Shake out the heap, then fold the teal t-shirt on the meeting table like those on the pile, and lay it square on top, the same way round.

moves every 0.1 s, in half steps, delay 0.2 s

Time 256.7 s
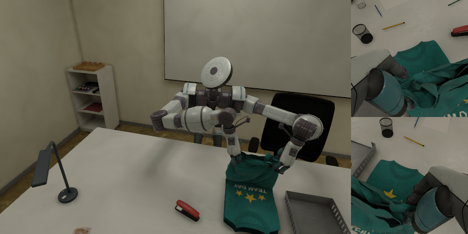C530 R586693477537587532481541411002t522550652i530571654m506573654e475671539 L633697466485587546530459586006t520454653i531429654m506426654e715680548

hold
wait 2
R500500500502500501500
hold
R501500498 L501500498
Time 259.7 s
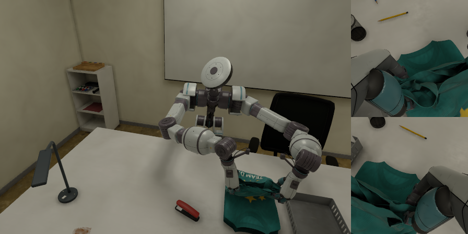C530 R580717449540581543482553417001t522550652i530571654m506573654e488682534 L627719440489581557528447580006t520454653i531429654m506427654e692685529

R497520484 L495520483503500499500
R496514488500500500500 L500514489
hold
hold
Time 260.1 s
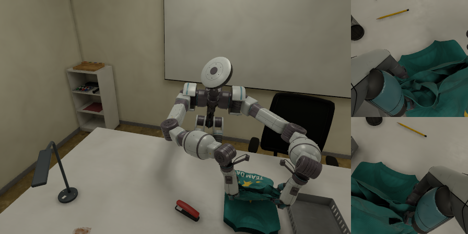C530 R579722445540580545482555418001t522550652i530571654m506573654e492684533 L626724436489580559527445579006t520454653i531429654m506427654e686687526

hold
hold
hold
hold
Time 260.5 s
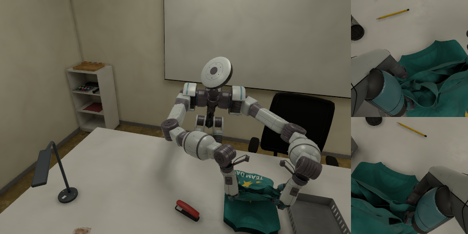C530 R579722445540580545482555418001t522550652i530571654m506573654e492684533 L626724436489580559527446579006t520454653i531429654m506427654e686687526

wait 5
R499504496e503494499 L499504496503500499500
R499510491502500501500 L499508491
R498516487 L496514486
R497520484503500499500 L498518482503500499500
R496522482503500499500 L496520482
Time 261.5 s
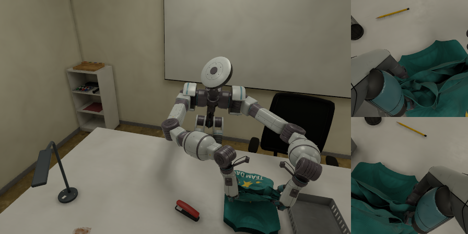C530 R579724444540580545482555419001t522550652i530571654m506573654e493684533 L626725434489580559527445579006t520454653i531429654m506427654e685687525

R496522482503500499500 L496518482503500499500
R495522483 L498520482503500499500
R497522484502500501500 L498520482
R498522482502500501500 L498520482503500499500
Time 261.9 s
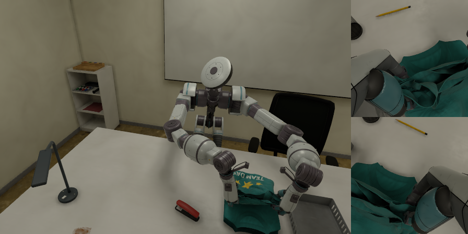C530 R578728440541578547483557420001t522550652i530571654m506573654e497685532 L626729431490579561527443578006t520454653i531429654m506427654e680687523

R498522482503500499500 L498520482
R497522484503500499500 L496520482503500499500
R497524484504500499500 L498522482503500497500
R497524484 L497520484
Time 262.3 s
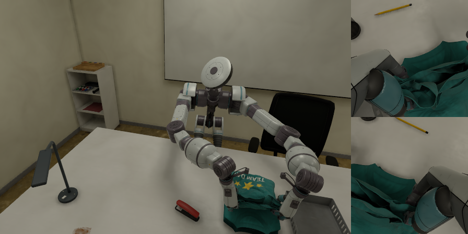C530 R578733437541577548483559421001t522550652i530571654m506573654e501687531 L625733427490577562527442577006t520454653i531429654m506427654e674688520

R497524484504500501500 L497522484503500499500
R497524484504500499500 L497522484504500499500
R499522485 L497520484505500498500
R498522489502500501500 L498516487
